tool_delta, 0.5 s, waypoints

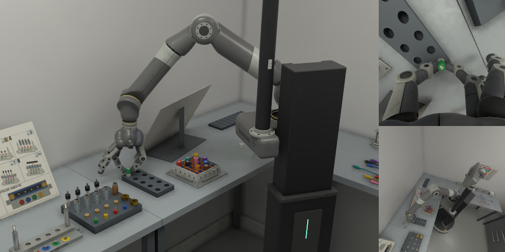R -236 921 1848, -6 100 -1, -99 -6 -14, 15, tips 0 -21 176, 30 107 170, 0 17 178, -30 108 170. Camera 976, 0 37 93, 100 -1 0

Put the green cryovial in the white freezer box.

R501499453500500499486t500508497i500490505m500489495r500490506
